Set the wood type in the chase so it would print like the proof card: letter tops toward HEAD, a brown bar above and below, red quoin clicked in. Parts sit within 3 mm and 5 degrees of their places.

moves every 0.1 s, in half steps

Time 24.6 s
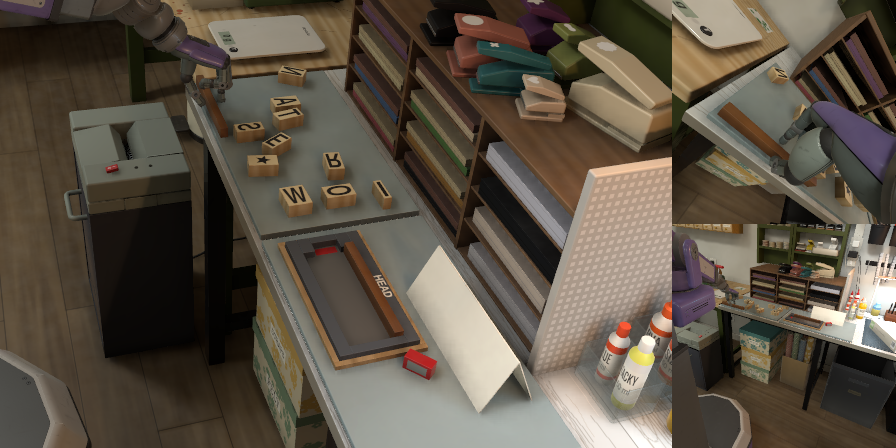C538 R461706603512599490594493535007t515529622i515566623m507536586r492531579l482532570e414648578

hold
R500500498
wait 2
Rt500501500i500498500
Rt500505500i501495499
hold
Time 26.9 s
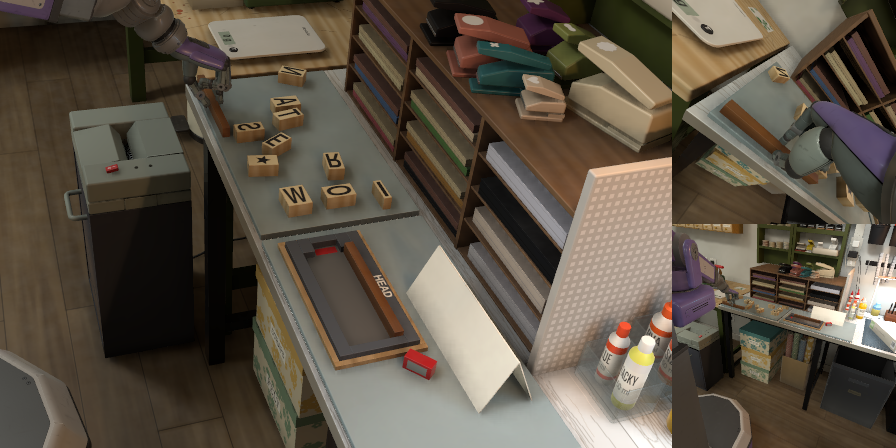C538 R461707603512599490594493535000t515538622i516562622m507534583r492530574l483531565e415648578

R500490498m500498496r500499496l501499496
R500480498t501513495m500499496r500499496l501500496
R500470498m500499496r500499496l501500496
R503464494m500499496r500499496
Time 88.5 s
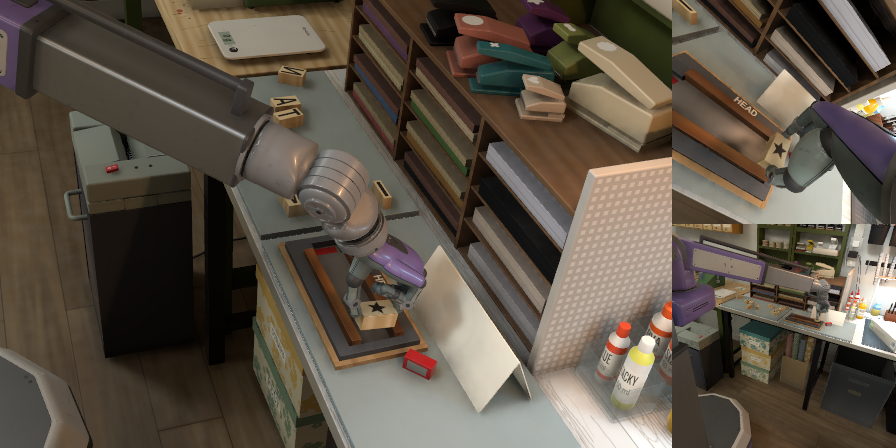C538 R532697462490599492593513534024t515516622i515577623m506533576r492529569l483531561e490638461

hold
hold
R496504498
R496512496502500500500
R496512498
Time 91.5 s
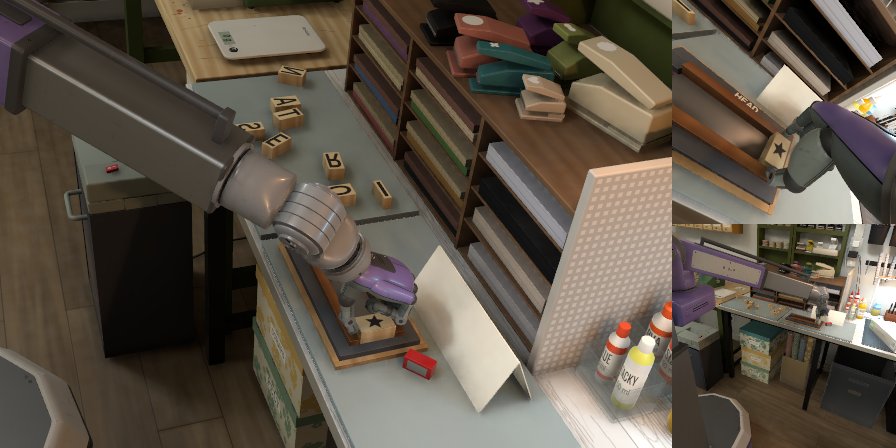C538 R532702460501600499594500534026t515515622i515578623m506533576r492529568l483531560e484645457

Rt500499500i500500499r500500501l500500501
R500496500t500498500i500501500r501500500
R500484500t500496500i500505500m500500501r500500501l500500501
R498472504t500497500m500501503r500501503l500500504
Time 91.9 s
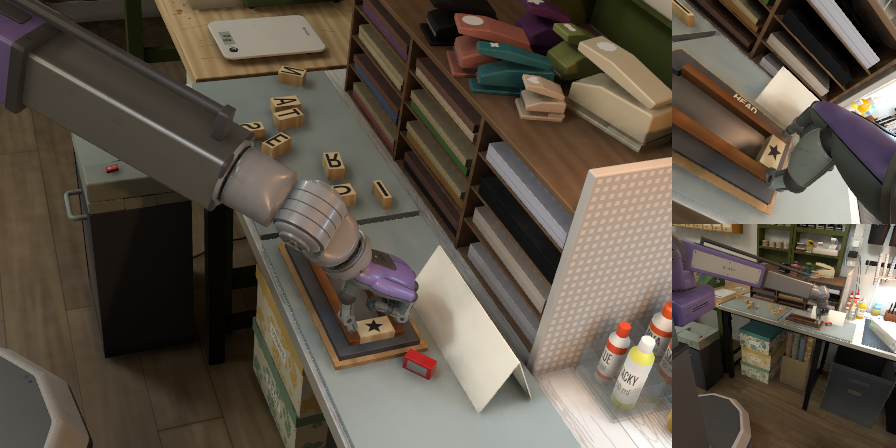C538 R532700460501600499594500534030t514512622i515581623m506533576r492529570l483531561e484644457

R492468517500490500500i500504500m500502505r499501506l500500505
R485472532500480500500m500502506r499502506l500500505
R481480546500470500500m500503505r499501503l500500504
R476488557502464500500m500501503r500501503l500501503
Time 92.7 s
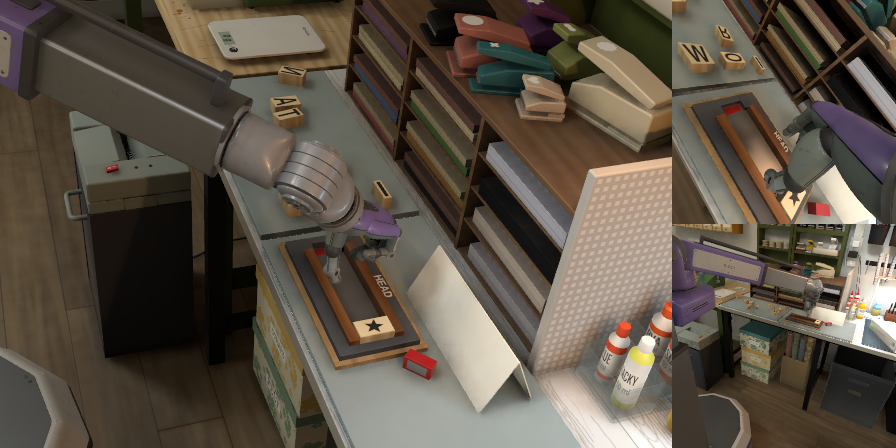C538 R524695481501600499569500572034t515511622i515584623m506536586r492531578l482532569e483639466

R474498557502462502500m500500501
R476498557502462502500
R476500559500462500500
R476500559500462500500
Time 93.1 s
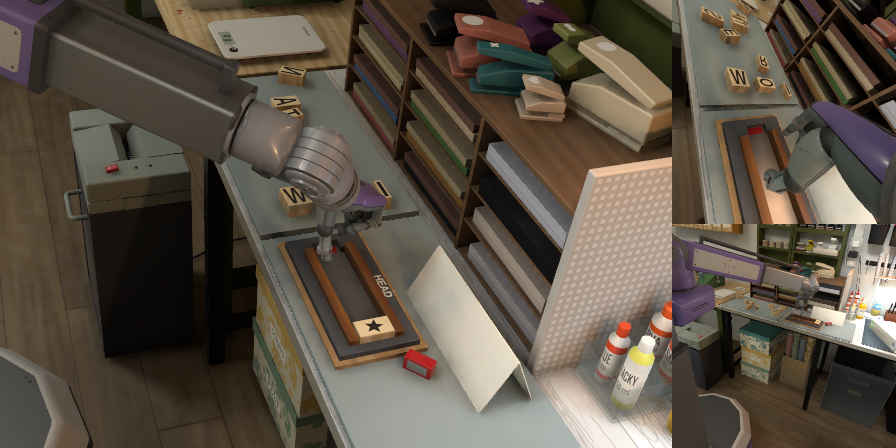C538 R519695492501600499549500587034t514511622i515584623m506536587r492531578l482532570e485639473

R476498559502462502500
R476498557502462502500
R476498557500462502500
R474498557500464502500
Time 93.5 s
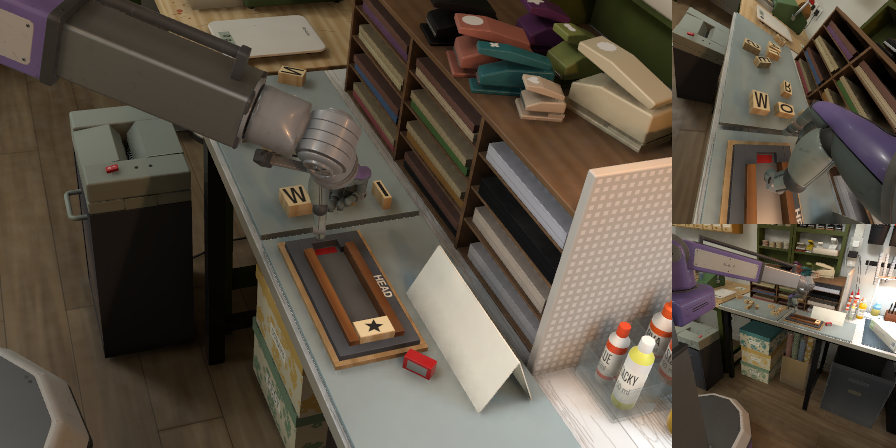C538 R513695507501600500518500598034t514511622i515584623m506536587r492531578l482532570e487639482

R476500559500464500500
R476500559500462500500
R476500557502462502500
R476502557502464502500
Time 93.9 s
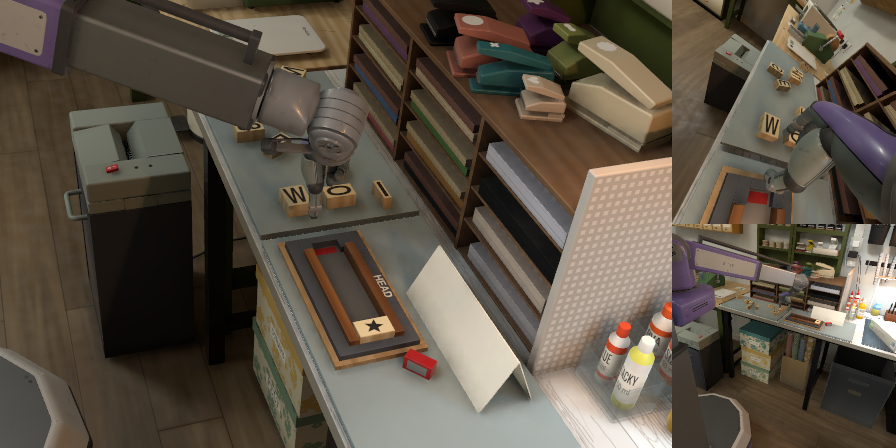C538 R508695520500600500490500599034t514511622i515584623m506536587r492531578l482532570e490639494

R476504557500464502500
R476504557500464500500
R479506549500470500500
R484508536500480502500
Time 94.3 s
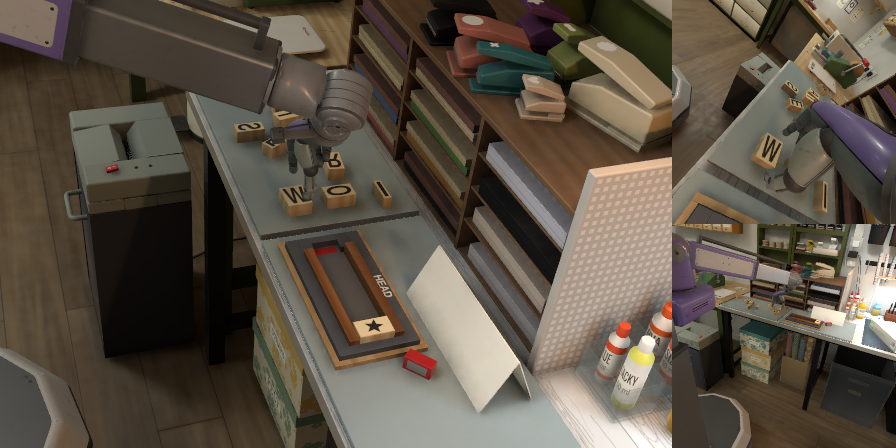C538 R504697531500600500466500594034t514511622i515584623m506536587r492531578l482532570e492640506

R490508521500490502500
R495506509
hold
hold
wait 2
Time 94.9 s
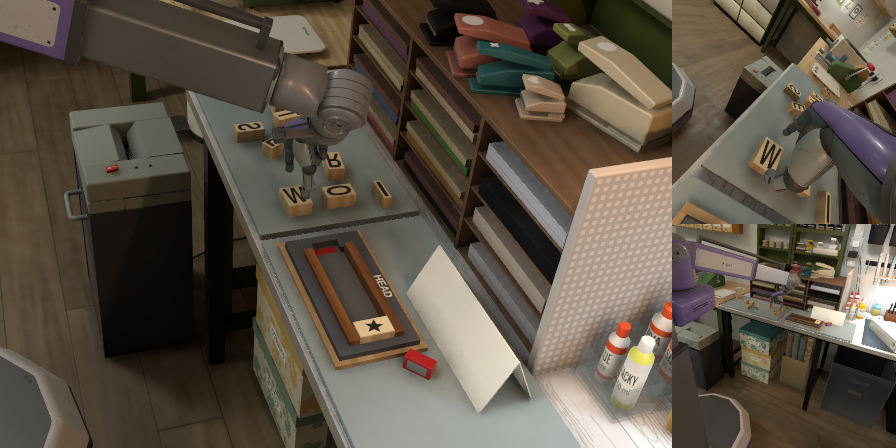C538 R503698533499600500463500593034t514511622i515584623m506536587r492531578l482532570e492642509

hold
R500500498
hold
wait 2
R498512500502500498500
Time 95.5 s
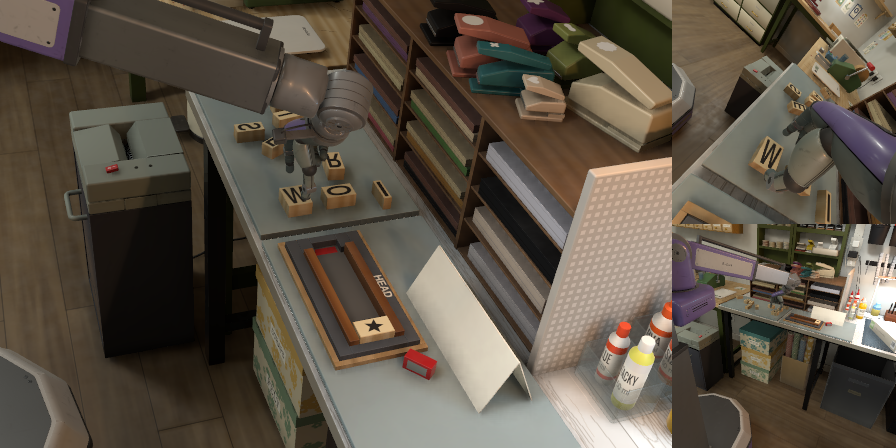C538 R503698533499600500463500593034t514511622i515584623m506536587r492531578l482532570e493642509

R500524500
R500528500
R500524500
R498516500
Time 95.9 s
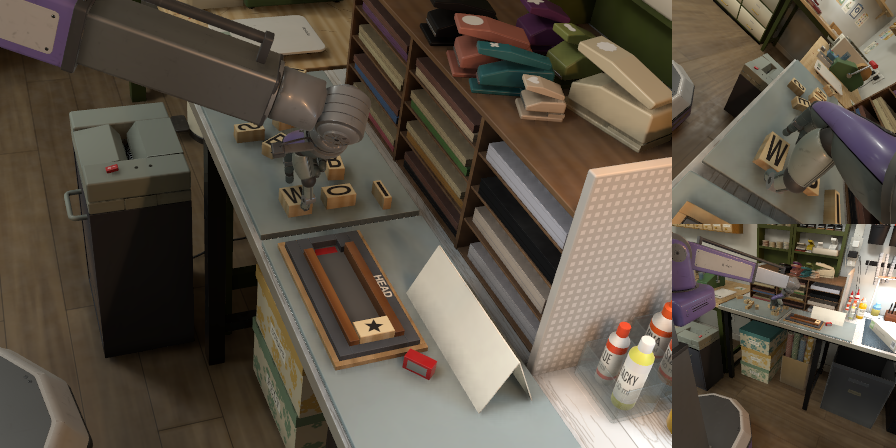C538 R503704533500600501463500593034t514511622i515584623m506536587r492531578l482532570e493647509

R498508500
hold
R500500498
hold
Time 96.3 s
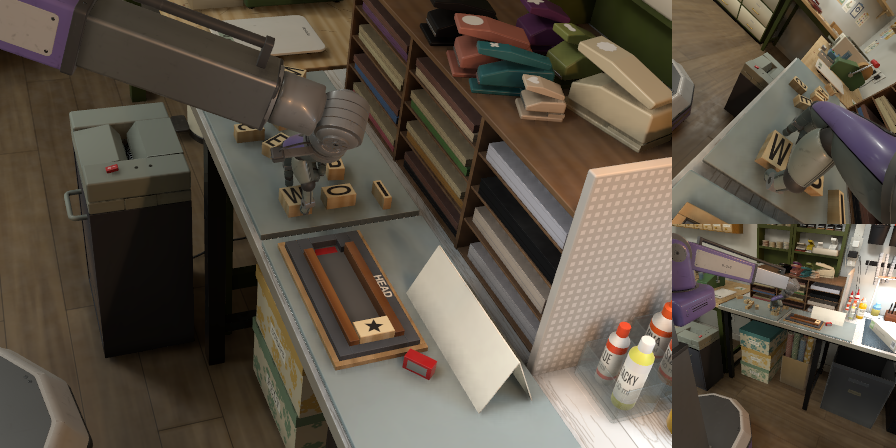C538 R503706533500600501463500593034t514511622i515584623m506536587r492531578l482532570e493648509

hold
R498498500t501501500
Rt501505500i500496500
hold
Rt500504500
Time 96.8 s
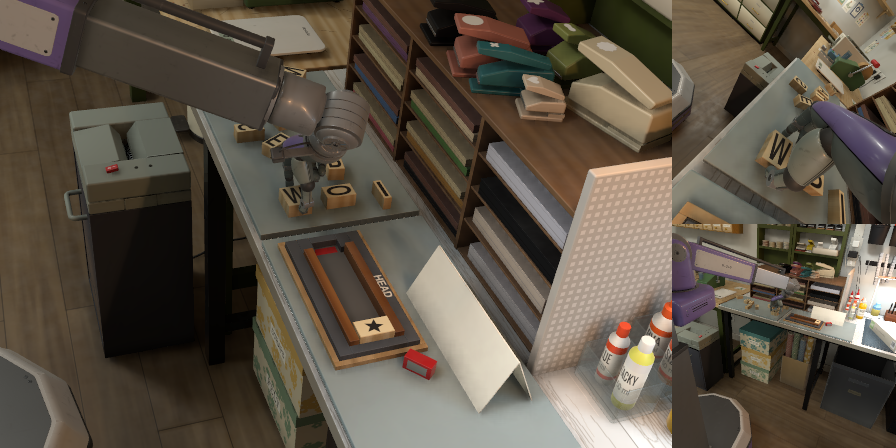C538 R503706533500600501463500593028t515515622i515580623m506536587r492531578l482532570e492648508

Ri500496500
Ri500495500
Rt500502500
Rt500501500i500497500m500500499
R500496500t500505499i500495500m500498496r500499496l501500497
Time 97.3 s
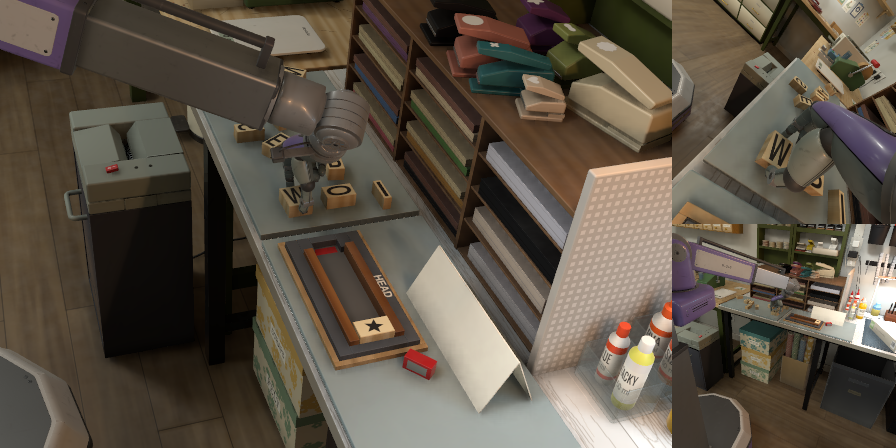C538 R503706533500600501463500593027t515515622i515578623m506536587r492531578l482532570e492648509

R500484500l501499496
R500472498t500507499i500494500m500498496r500499496
R501460490500508500500t501508499i501492499m500498496r500499496l501499496
R506456481502516500500m500498496r500499496
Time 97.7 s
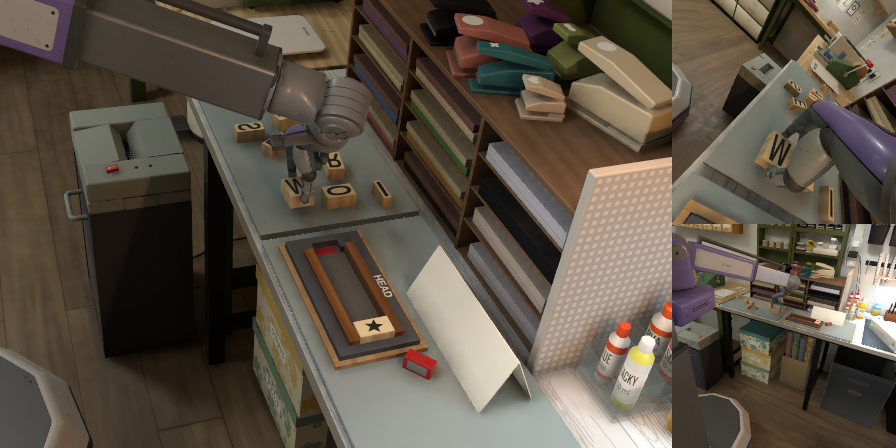C538 R504699532500600501467500594024t515516622i515577623m507534581r492530573l483531565e492643508

R512464466502526500500m500499496r500499496l501500497
R517478454502534500500i500493500m500499497r500499496l501500498
R519490450504538500500
R518494448504538498500m500500497r500500497l501500499
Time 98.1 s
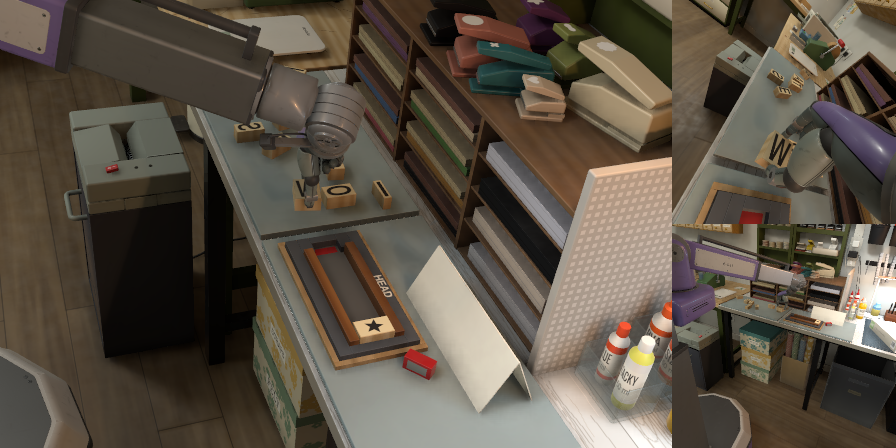C538 R508695522501600503492497600024t515516622i515577623m507532578r492529570l483530562e489639497

R518496448502538498500
R518498448502538498500
R518498448502538498500
R518498448502538498500
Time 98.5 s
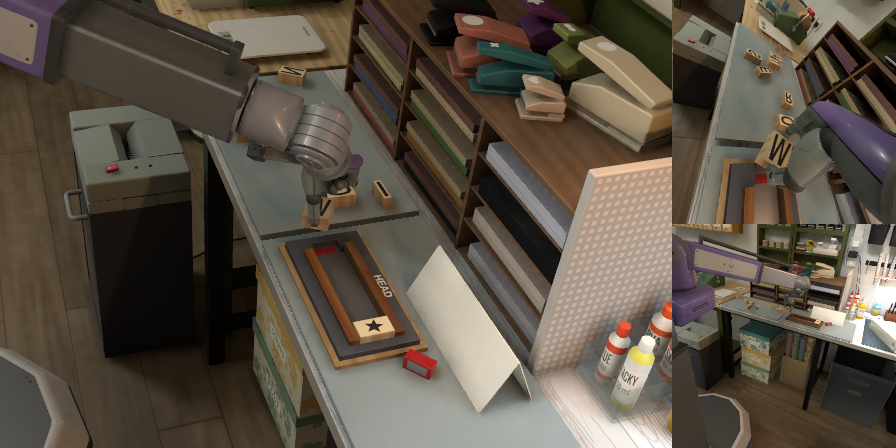C538 R512695510503600504522495598024t515516622i515577623m507533576r492529569l483530561e485639486

R519500450502538498500
R519500450502538498500
R519498450502538498500
R518498448502538496500
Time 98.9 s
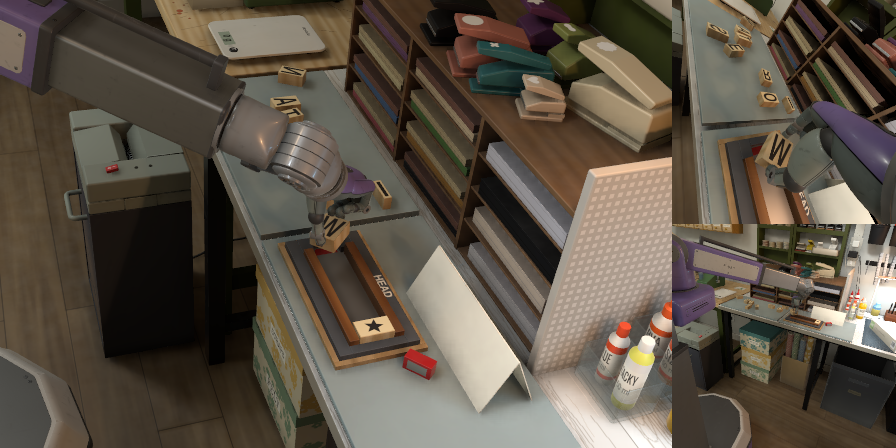C538 R517695499505600505549493587024t515516622i515577623m507533576r492529569l483530561e481640478

R519498450502538496500
R521498449502538496500
R521498449500536496500
R519498450500538496500
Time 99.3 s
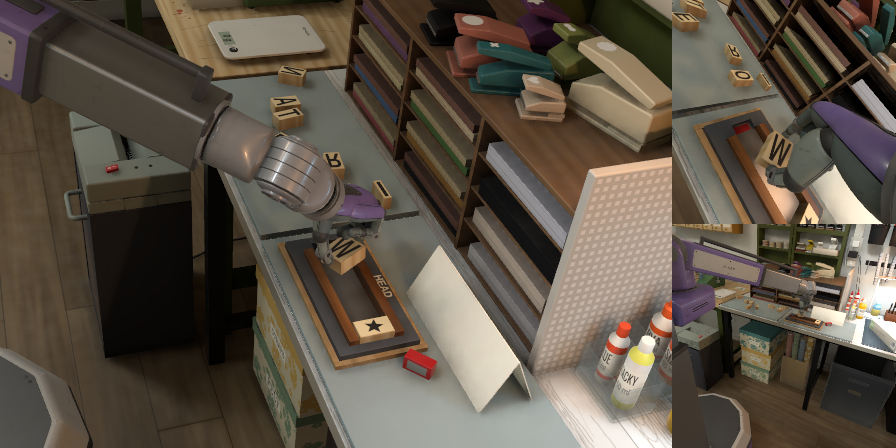C538 R522695487509600504571491569024t515516622i515577623m507533576r492529569l483530561e477641471

R519500450500538496500
R519500452500538496500
R519500450500538496500
R519502450500536496500
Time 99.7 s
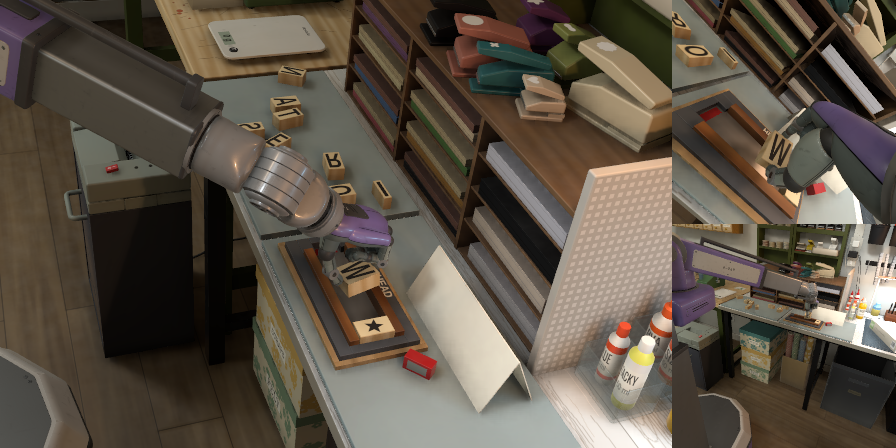C538 R526695476512599502588488546024t515516622i515577623m507533576r492529569l483530561e474642468

R516504458500528498500
R513504468500520498500t500507499r500500498
R508504481498512498500
R503504492
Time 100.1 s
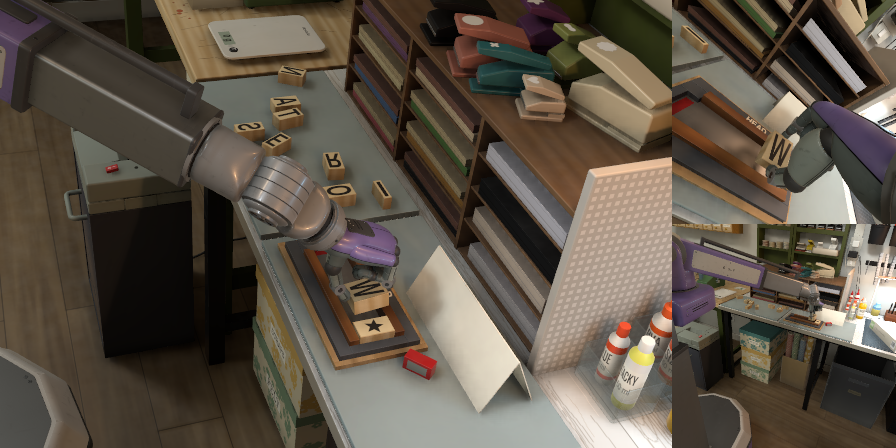C538 R529697470513599500593488534024t515516622i515577623m507533576r492529569l483530561e474643465

hold
R498498500
hold
hold
R498508498502500500500
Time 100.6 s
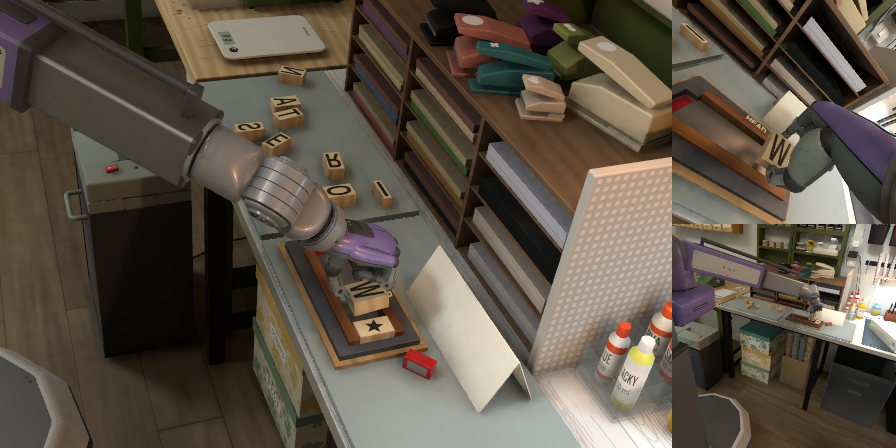C538 R529697470513599499593488534024t515516622i515577623m507533576r492529568l483530561e474643465

R498516496
R498514498502498500500
R498506500
R496502498
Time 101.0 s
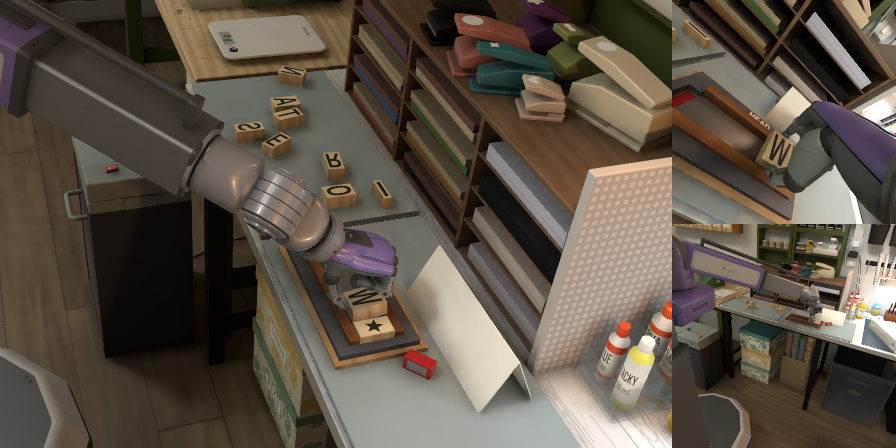C538 R528700469513599501593487535024t515516622i515577623m507533576r492529568l483530561e474646464

R494500499
R498502500499500506500
R502504502495500513500
R506504499494500515500
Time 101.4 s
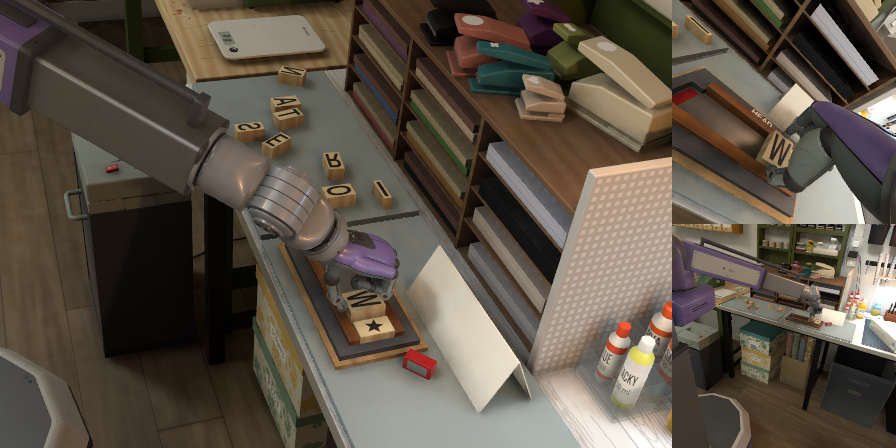C538 R528701469507600499594493535024t515516622i515577623m507533576r492529568l483530561e476645465

R506504497494502515500
R506504497499500510500
R504504498502500504500
hold
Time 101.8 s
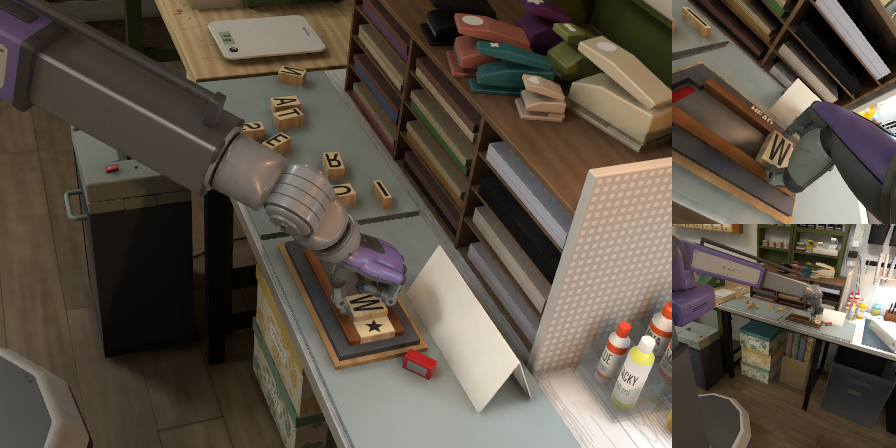C538 R529702469501600498594499534024t515516622i515577623m507533576r492529568l483530561e481645464

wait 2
R498500500t499503500i500496500r500500499
Rt501500500i501500500r500500499
R500500500t500499500i500501500r499500500
R500500500r499500500
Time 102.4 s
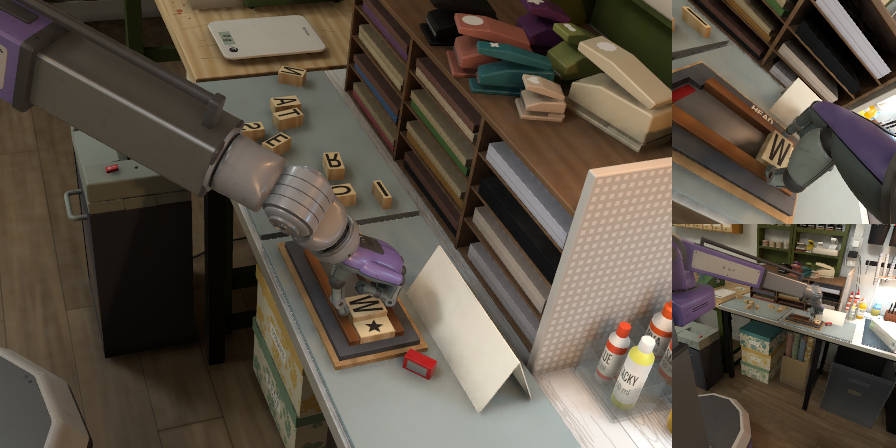C538 R529702468501600498594499534026t516515622i515578623m507533576r492529569l483530561e481645464

Rt500499500i500501500r500500499
R498496500t500499500i500501500r500500499
R498484500t500497500i500502500m500500502r500500501l500500502
R498472504502502500500t500497500i500503500m500501503r500501503l500501505
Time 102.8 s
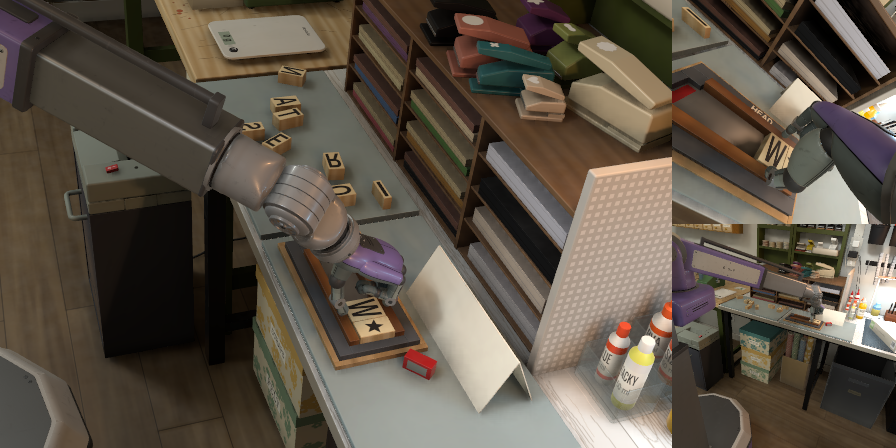C538 R529701468501600498594499534028t515514622i515580623m507533576r492529569l483530561e481644464

R502468516502510502500i500503500m500501503r499500505l500501505
R503472532504518502500m500501503r499500505l500501505
R505480546504528502500i500502500m500501503r499500504l500501506
R506488552506534501500m500501503r500501503l500500504
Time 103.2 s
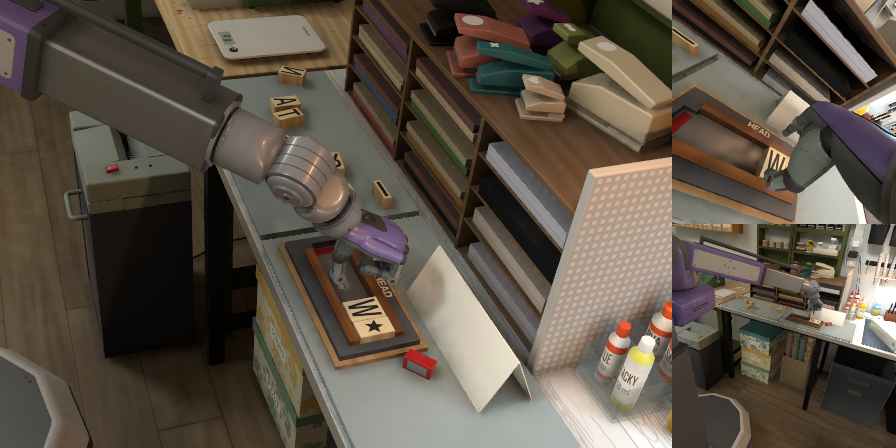C538 R530696475500600501598500521032t515511622i515583623m507534580r491530576l482531567e480639472

R506494556506536499500m500501503l500501502
R504498558506538499500m500501503r500501501l500501502
R505498560506538499500m500501503
R506498558506536499500m499502505
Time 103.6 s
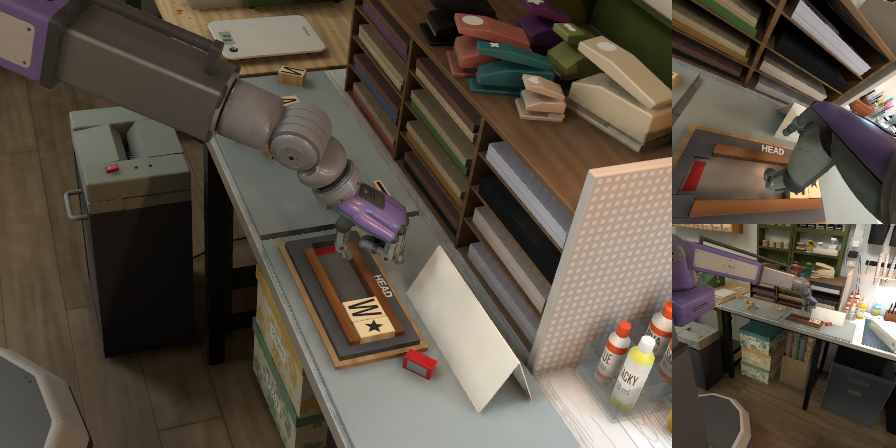C538 R531695487501600506600499493033t515511622i515584623m507535583r491531578l482532570e479639487

R506498558506536499500
R504498558508538499500
R504498558508538497500
R504498556506538497500
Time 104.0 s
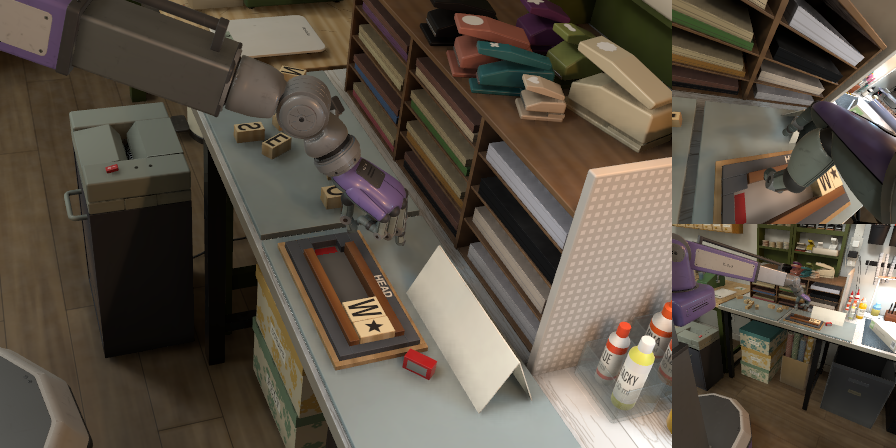C538 R533695500504599510594499466034t515511622i515584623m506537587r491531578l482532570e479639503

R504498558506538497500
R506498558506538497500
R506498558506538495500
R504498558506536495500
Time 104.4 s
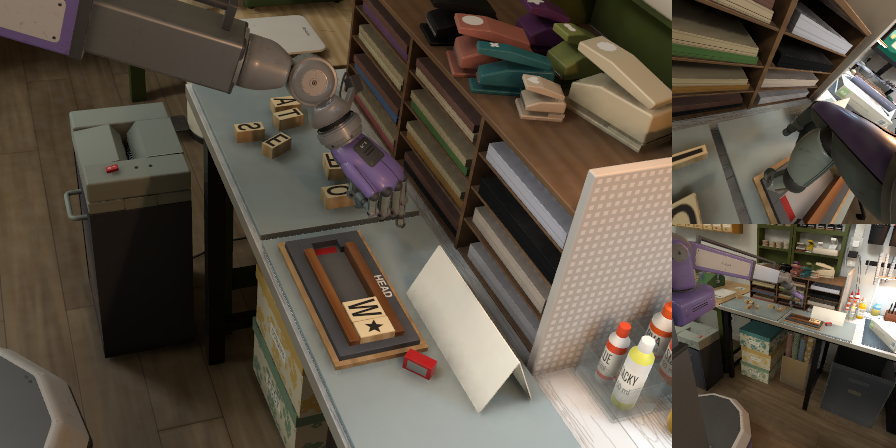C538 R535695513510599512581499441034t515511622i515584623m506537587r491531578l482532570e481640519

R504500558508536495500
R504500556506538495500
R504502558506538495500
R504502558506536495500
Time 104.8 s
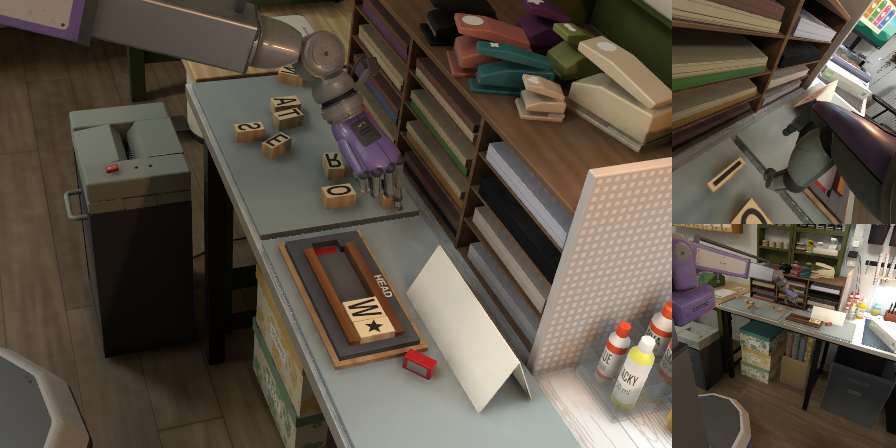C538 R536696526517598512561499421034t515511622i515584623m506537587r491531578l482532570e484641535

R504504558504536496500
R504504556504536496500
R503506548504528496500
R504508538502520496500
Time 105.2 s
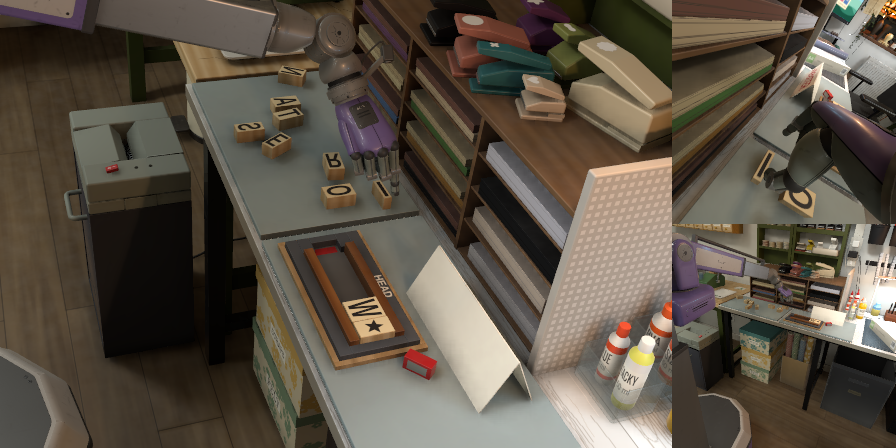C538 R537697538523597510539500408034t515511622i515584623m506537587r491531578l482532570e488643550

R502508522500510498500
R501506508
hold
hold
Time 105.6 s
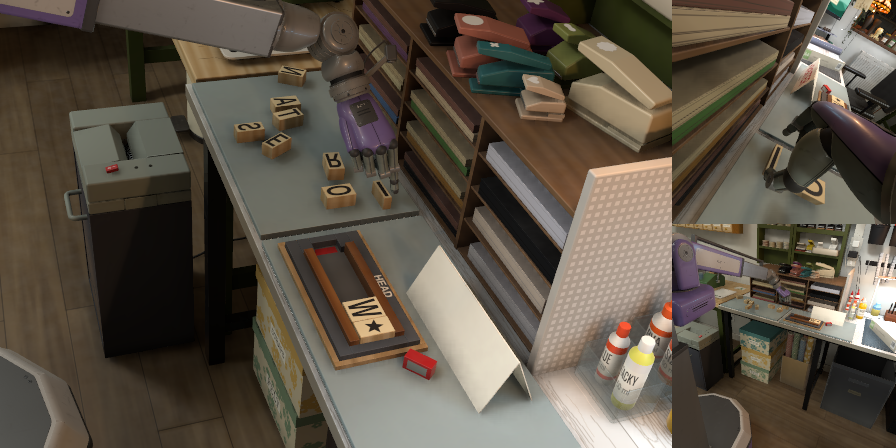C538 R538699541525597509535499406034t515511622i515584623m506537587r491531578l482532570e489644554

hold
hold
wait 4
R496512500
R494524501502500502500
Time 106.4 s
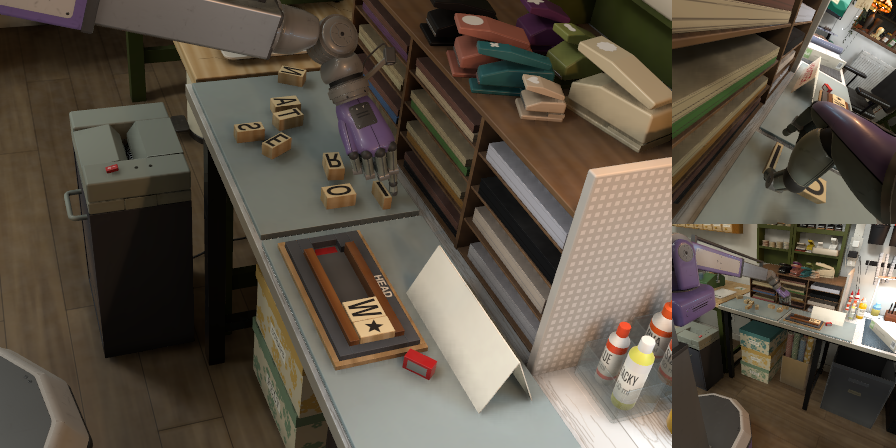C538 R537700541524597509535500406034t515511622i515584623m506537587r491531578l482532570e489645554

R496528500
R498524498
R500516498
R500508498
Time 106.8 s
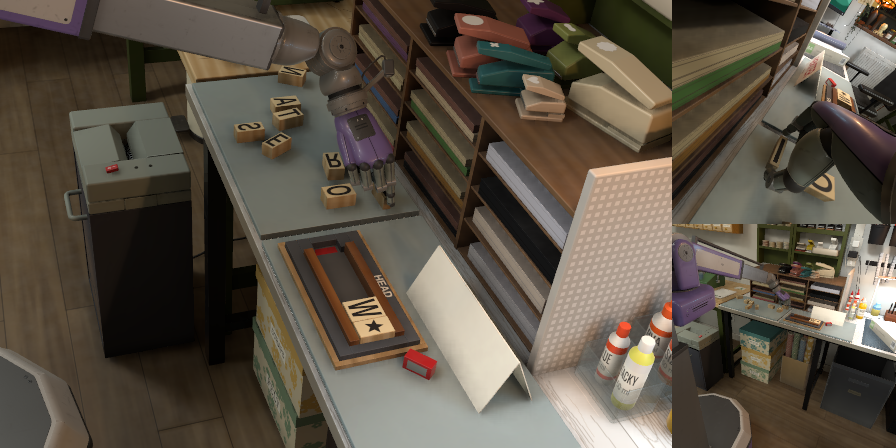C538 R537705541524597509535501406034t515511622i515584623m506537587r491531578l482532570e489650554

hold
R498500500
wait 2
Rt500502500
Rt500505500i500496500
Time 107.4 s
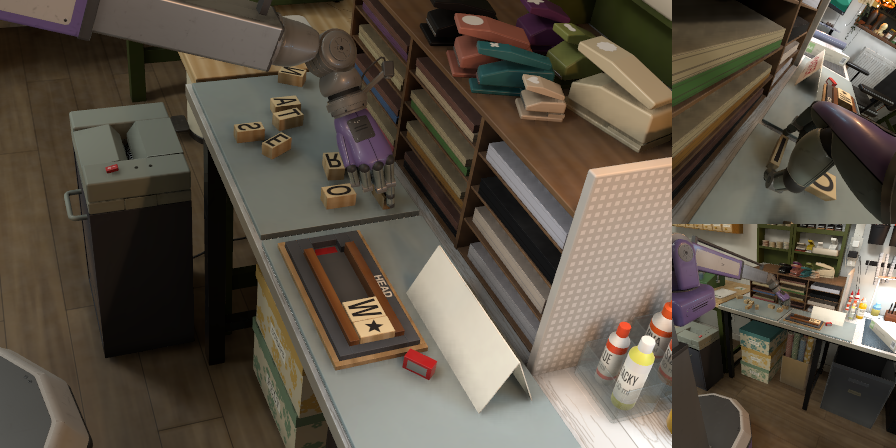C538 R537706541524597509535501406034t515511622i515584623m506537587r491531578l482532570e489650554

hold
hold
Ri499496500
Ri499495500
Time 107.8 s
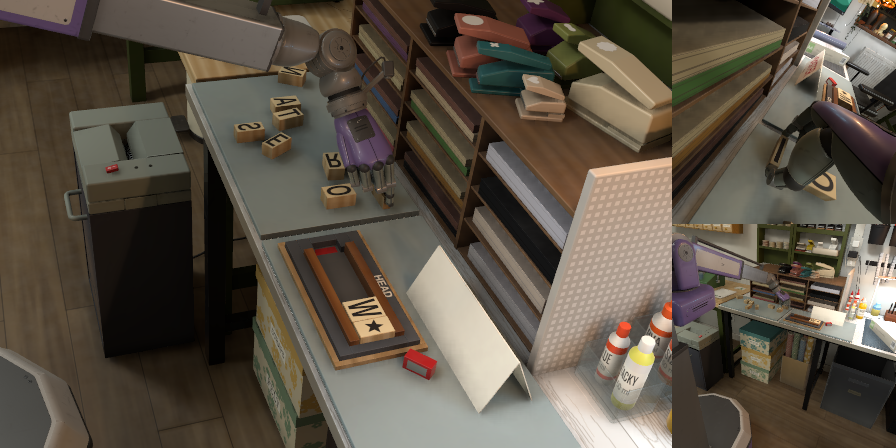C538 R537706541524597509535501406027t515516622i515579623m506537587r491531578l482532570e489650554

Ri499499500
Ri501497500m500499499r500500499l501500500
R498496498t500504499i501495500m501498496r500499496l501500497
R498484498l502499496
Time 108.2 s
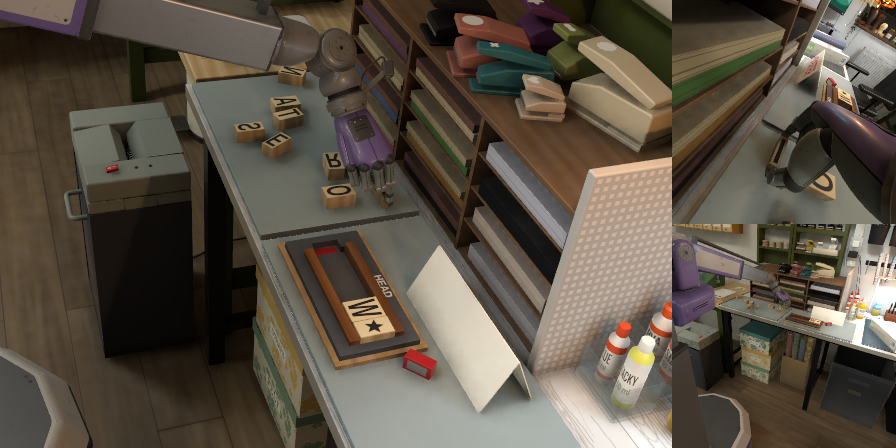C538 R537705541524597509535501406026t515515622i516577623m506535585r491531577l482532568e489650554

R500470498t500507499i500494500m500498496r500499496
R499460490500494498500m500498496r500499496l501499496
R496456480498486498500t500508499i500493499m500498496r500499496
R492464465498474500500i500492499m500499496r500499496l501500497
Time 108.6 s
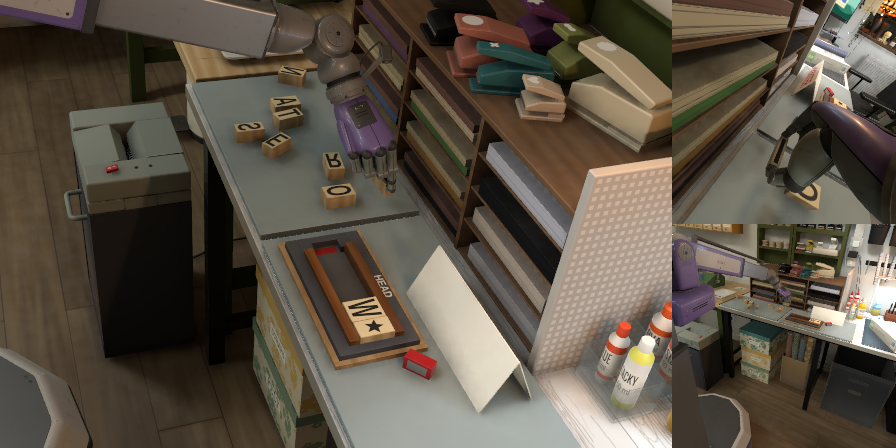C538 R537698539524597510540500408024t515516622i515577623m507533581r492530573l483531564e487644552

R493478451498466500500m500499496r500499496l501500498
R492488447498464498500
R492492445498464498500
R490496443496462498500i501493500m500500498r500500497
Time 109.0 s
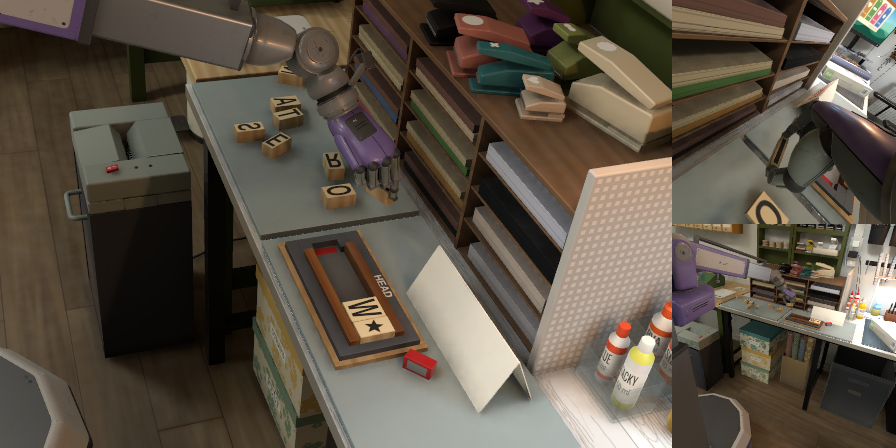C538 R535695527520597515565498424024t515516622i515577623m507532577r492529570l483530562e481641536

R490498445496462498500
R490498445498462498500
R490498445498462498500
R490498445498464498500
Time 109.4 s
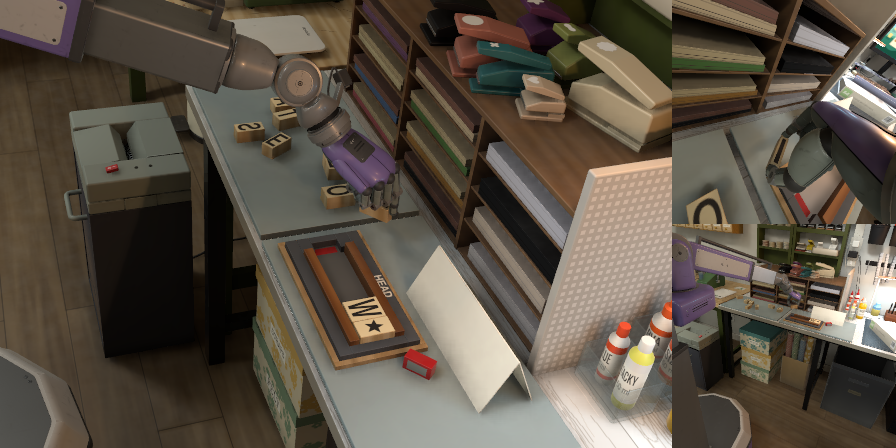C538 R533695515516597518584496446024t515516622i515577623m507533576r492529569l483530561e476641519

R490500445498464498500
R492500445498462496500
R492498445498462496500
R490498447498462498500
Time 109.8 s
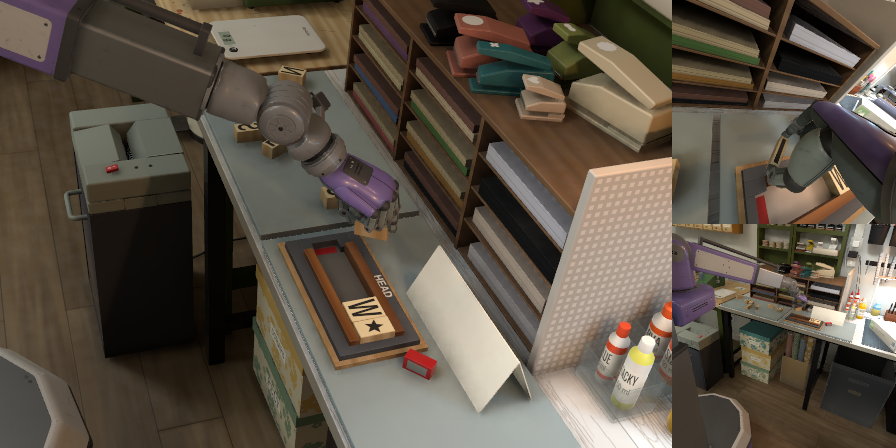C538 R531695503513597520596493472024t515516622i515577623m507533575r492529569l483530561e473642501

R490498447500462498500
R492498447500462496500
R492498445500460496500
R492500445498460496500
